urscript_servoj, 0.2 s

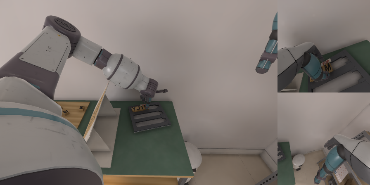R joints 118 20 -64 111 70 -113 81, 597 76 1373, 0 0 -100, 100 0 0, 119, tips 21 -14 152, 30 130 154, 6 130 155. L joints -51 115 35 107 48 -68 122, 638 541 882, 0 1 -100, -45 -89 -1, 29, tips 22 -24 153, 22 -91 155, 9 -55 88. Torso joints 509. Base. Camera 153 65 1494, 53 60 -60, 75 -66 0
servoj([2.0650, 0.3531, -1.1177, 1.9412, 1.2199, -1.9676, 1.4116]) # right
rq_move(0) # right
set_thumb([0.021, -0.014, 0.152]) # right
set_index([0.030, 0.130, 0.154]) # right
set_middle([0.006, 0.130, 0.155]) # right
servoj([-0.8844, 2.0144, 0.6135, 1.8597, 0.8402, -1.1812, 2.1342]) # left
rq_move(194) # left
set_thumb([0.022, -0.024, 0.153]) # left
set_index([0.022, -0.091, 0.155]) # left
set_middle([0.009, -0.055, 0.088]) # left
set_torso([0.509])
set_base([0.000, 0.000, 0.0000])

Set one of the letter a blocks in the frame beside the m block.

servoj([2.0655, 0.3526, -1.1175, 1.9431, 1.2204, -1.9690, 1.4137]) # right
servoj([-0.7479, 1.9303, 0.6043, 1.9236, 0.8859, -1.2475, 2.0271]) # left
set_middle([0.009, -0.054, 0.092]) # left
